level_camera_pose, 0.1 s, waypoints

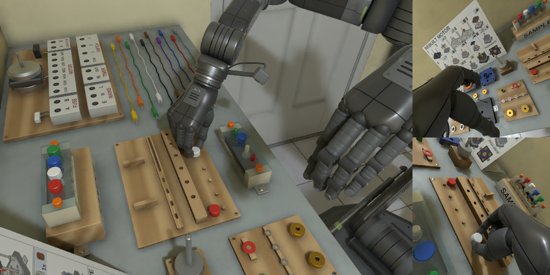R -15 488 500, -3 100 -4, -57 -5 -82, 7, tips 15 30 124, 15 61 126, 7 43 70, -10 41 61, -21 40 55. L 178 277 275, 0 100 0, 86 0 51, 96, tips 15 12 123, 21 -106 124, 4 -106 125, -13 -107 122, -28 -104 102. Camera 517, 1 67 74, 100 -2 0
R496622375497600496443495418007t500500500i500500500m500500500r500500500l500500500 L545569319500600500586500551096t500500500i500500500m500500500r500500500l500500500

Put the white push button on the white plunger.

R497619375497600496443495418000t501508498i501492498m500500498r500500498l501500500
